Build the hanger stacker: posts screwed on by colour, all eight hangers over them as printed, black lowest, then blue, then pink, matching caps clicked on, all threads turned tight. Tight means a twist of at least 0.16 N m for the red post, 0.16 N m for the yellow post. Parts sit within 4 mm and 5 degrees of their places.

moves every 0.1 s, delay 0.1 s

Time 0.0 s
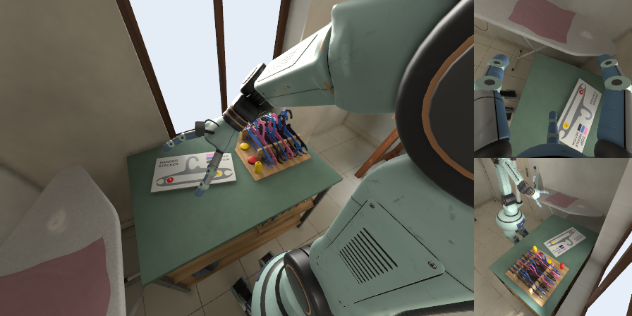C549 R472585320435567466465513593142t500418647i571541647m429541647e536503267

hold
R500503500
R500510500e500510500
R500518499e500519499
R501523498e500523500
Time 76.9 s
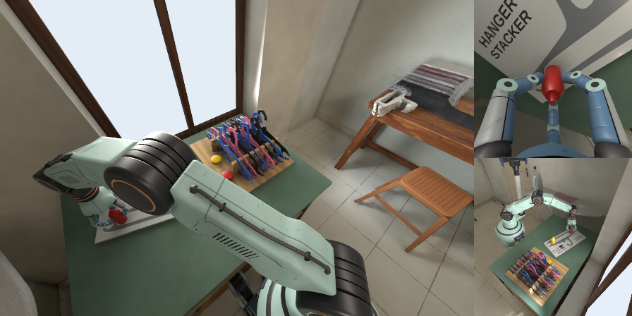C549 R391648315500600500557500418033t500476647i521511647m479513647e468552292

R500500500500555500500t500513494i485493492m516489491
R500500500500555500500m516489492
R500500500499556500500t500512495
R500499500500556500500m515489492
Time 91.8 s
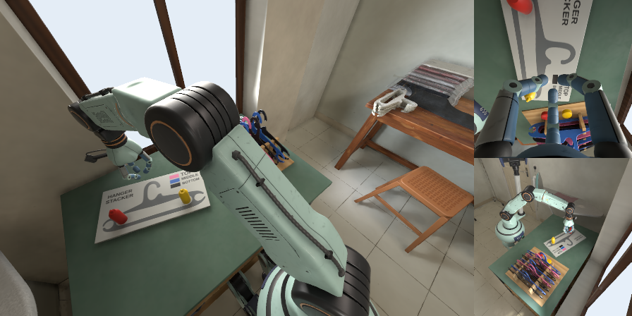C549 R413622343502600501510499599019t500482647i515509646m485509646e485536301

R500500500
hold
B500497500
B500491500
B500484500
B500478500
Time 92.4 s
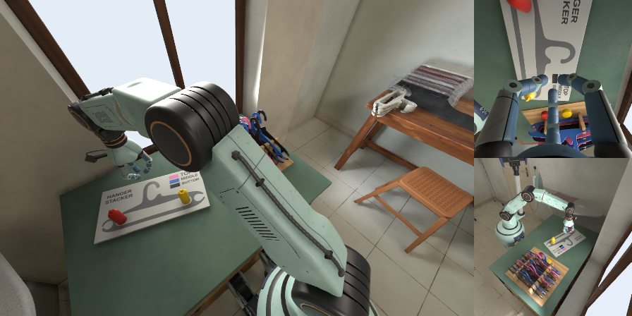C549 R413622343502600501511499599019t500482647i515509646m485509646e485536301

B500473501
B500469501
B499466500
B499466500
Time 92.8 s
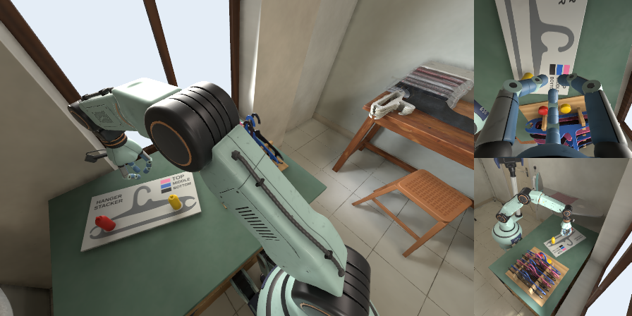C549 R413622343502600501511499599019t500482647i515509646m485509646e485536301

B500467500
B500468500
B500471500
B500475501
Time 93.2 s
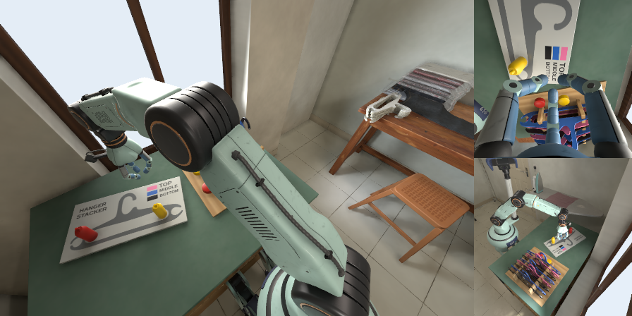C549 R413622343502600501511499599019t500482647i515509646m485509646e485536301

B500480501
B500486500
B500493500
hold
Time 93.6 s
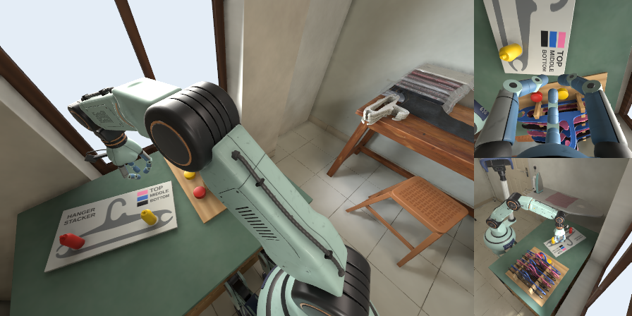C549 R413622343502600501511499599019t500482647i515509646m485509646e485536301

hold
hold
hold
hold
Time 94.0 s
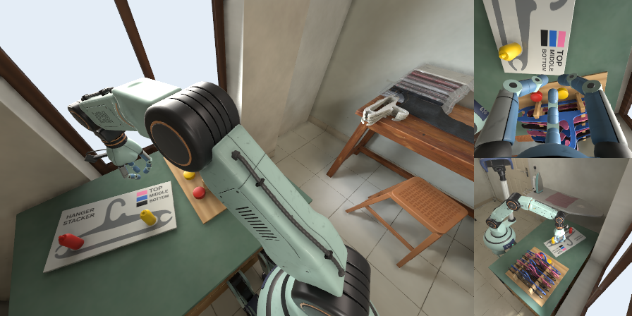C549 R413622343502600501511499599019t500482647i515509646m485509646e485536301

hold
R503498502500495500500
R508495505500488500500
R514491510499479499500
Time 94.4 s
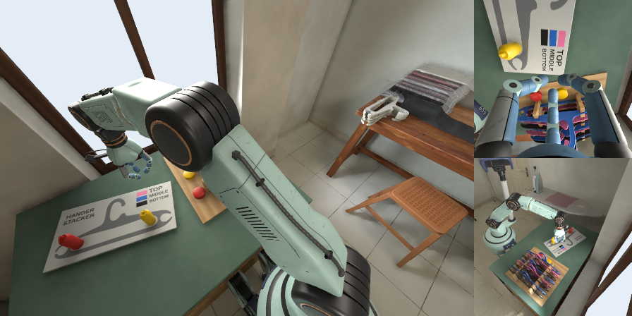C549 R413622343502600501508499600019t500482647i515509646m485509646e485536301

R519489513498470499500
R524486516498462499500
R528483519499456499500
R529482519499454499500
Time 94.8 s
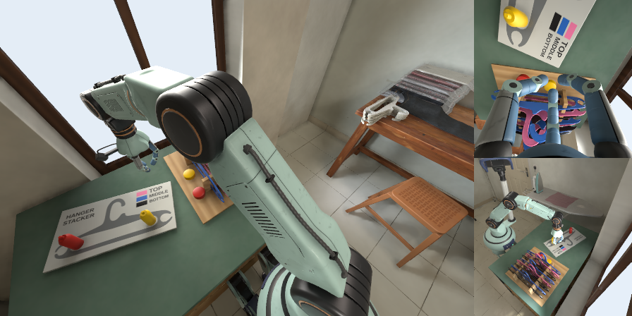C549 R421617349503600499466502594019t500482647i515509646m485509646e490532302

R529483518498455499500
R529484518498455499500
R529484518499454499500
R530484518499453499500
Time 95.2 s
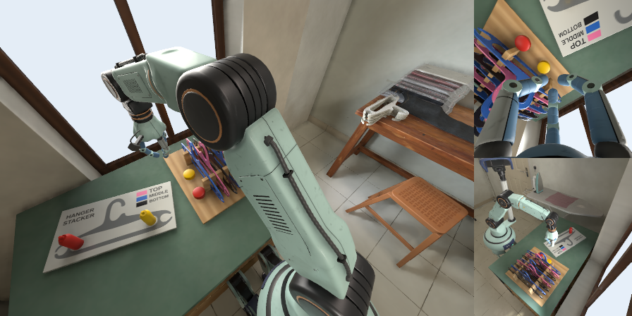C549 R434610357504600499414504551019t500482647i515509646m485509646e498527303

R529485517499454499500
R528489516499455499500
R527494515499457499500
R524502513500463499500
